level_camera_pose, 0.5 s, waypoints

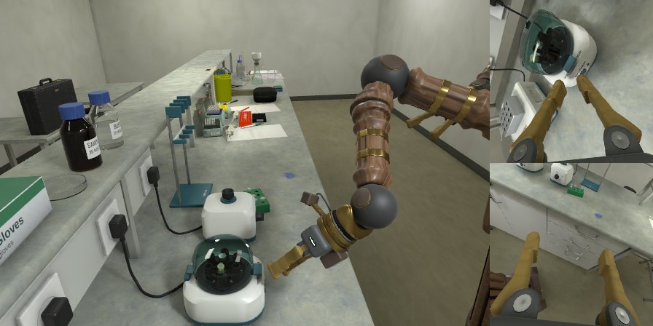R 540 344 1003, -86 49 -16, -19 -2 98, 100. L 47 433 498, -70 70 16, 59 43 68, 20. Camera 533, -2 40 92, 100 5 0
R635586501414549484481498598100 L512608375430570516559543568020

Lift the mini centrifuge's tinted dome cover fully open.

L505614374432570520561540568020
